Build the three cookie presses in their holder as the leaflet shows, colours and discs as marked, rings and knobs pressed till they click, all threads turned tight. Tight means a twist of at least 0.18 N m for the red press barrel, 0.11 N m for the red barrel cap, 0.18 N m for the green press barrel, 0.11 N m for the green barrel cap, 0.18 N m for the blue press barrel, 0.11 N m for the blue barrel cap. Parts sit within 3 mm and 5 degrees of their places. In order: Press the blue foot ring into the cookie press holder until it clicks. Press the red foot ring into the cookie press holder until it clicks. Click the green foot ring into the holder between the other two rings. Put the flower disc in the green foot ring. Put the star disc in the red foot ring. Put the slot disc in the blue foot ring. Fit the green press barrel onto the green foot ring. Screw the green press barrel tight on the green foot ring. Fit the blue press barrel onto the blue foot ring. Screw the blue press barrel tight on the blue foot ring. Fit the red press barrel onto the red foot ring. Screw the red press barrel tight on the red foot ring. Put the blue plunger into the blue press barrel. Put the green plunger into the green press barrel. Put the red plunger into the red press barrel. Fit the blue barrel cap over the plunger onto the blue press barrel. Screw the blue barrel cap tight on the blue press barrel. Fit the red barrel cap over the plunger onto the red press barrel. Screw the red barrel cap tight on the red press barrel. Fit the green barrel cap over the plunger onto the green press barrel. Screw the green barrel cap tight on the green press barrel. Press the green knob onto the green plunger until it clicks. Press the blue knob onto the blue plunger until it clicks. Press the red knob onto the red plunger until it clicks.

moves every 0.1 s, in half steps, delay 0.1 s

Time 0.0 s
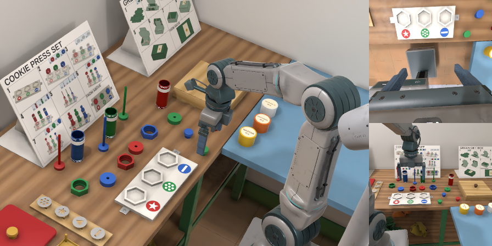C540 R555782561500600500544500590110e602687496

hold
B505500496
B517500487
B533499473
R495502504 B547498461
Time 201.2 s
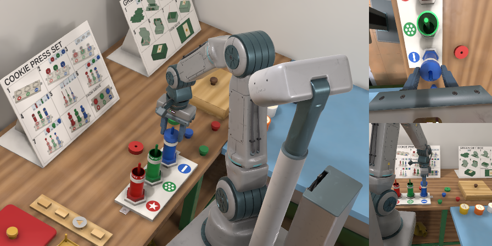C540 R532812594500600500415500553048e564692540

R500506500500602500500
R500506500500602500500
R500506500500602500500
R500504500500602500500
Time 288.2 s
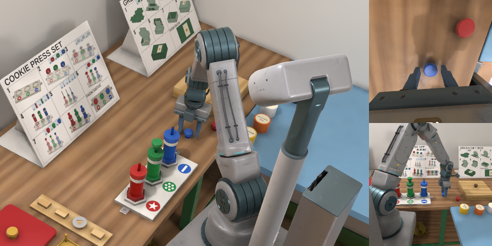C540 R548837628500600500594500467047e550711571

hold
hold
R500500500500500500470
hold
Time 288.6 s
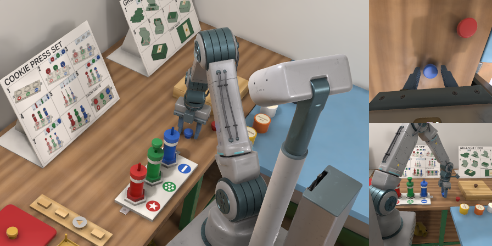C540 R548838628500600500594500467039e549712572

hold
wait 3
R500490500
R499476497
R496448490500498500500
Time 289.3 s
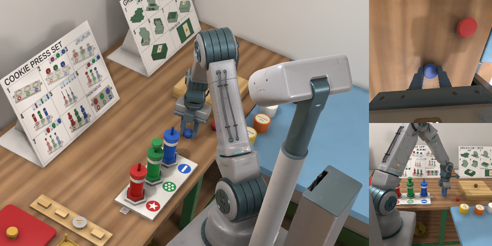C540 R548838628500600500594500467030e549712572

R490424478500494500500
R480402459500490500500
R469390439498488499500
R462388421498486499500
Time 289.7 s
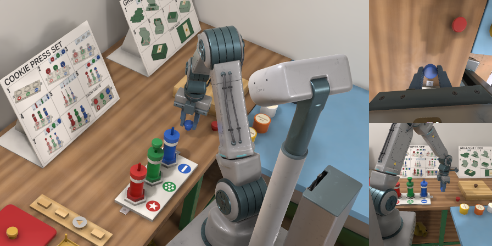C540 R546824624500600500596500471030e551703561

R457394412498484499500
R455408405498486499500
R453426404497488501500
R462460421497492501500
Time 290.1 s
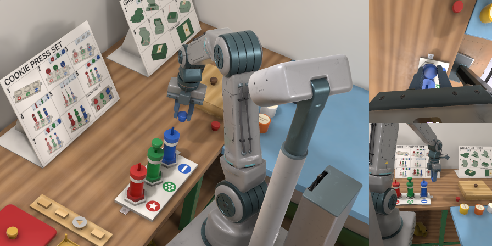C540 R538802606500600500598500481030e559692538

R473490445
R485504474
R495502491
hold
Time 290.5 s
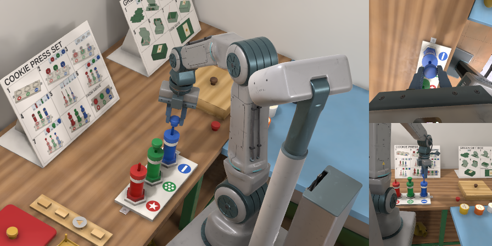C540 R532798594500600499599500484030e564689529

hold
R500506500
R500510500
R498514499
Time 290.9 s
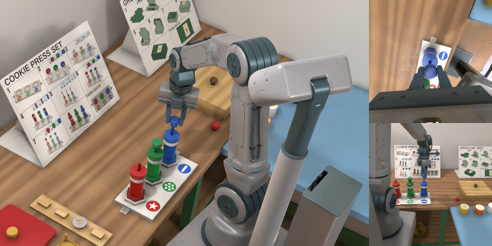C540 R532798594500600499599500484030e564689529

R498512499
R500510500
R500508500
hold
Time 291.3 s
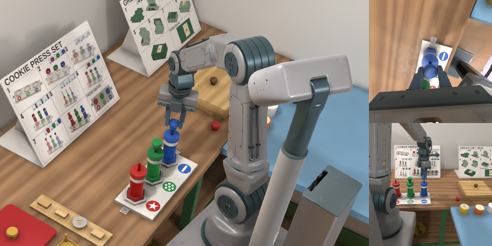C540 R532800594500600499599500484030e563690531

hold
hold
R500504500
R500508500
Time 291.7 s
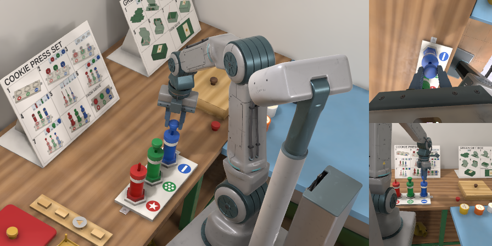C540 R532801594500600499599500484030e562690531

R500514500
R500516500
R501514498
R501516498500500500500
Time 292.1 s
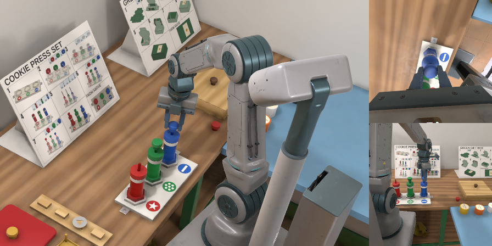C540 R532803594500600499599500484030e562690532

R501516498
hold
hold
R499500502500500500500
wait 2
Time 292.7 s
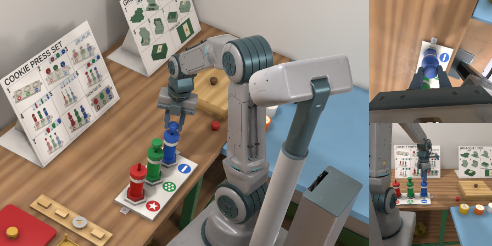C540 R532803594500600500599500484030e562690532

hold
hold
R500500500500500500515
hold
